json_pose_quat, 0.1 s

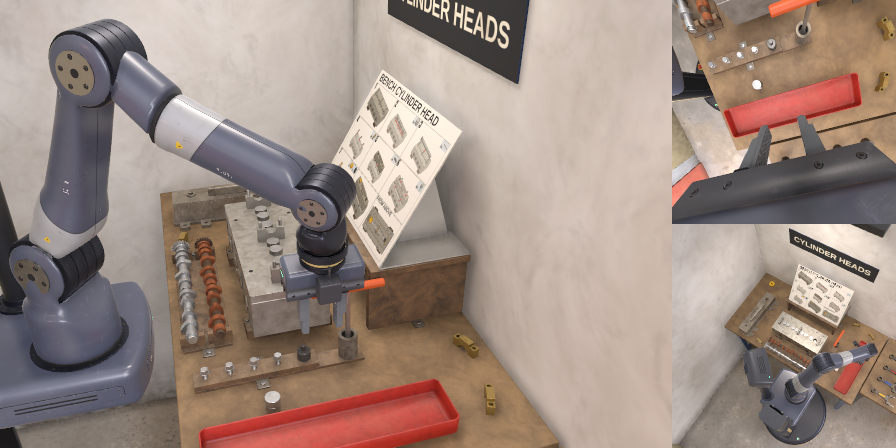R 445 -225 214, 0 15 -99, 100 2 0, 40. Base. Camera 284 -941 793, 22 84 -49, 97 -26 -1
{"arm": {"position": [0.445, -0.225, 0.214], "rotation": [0.052, -0.697, -0.713, -0.052], "gripper": 0.040}, "base": [0.000, 0.000, 0.000]}

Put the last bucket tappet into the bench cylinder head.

{"arm": {"position": [0.444, -0.226, 0.221], "gripper": 0.044}}
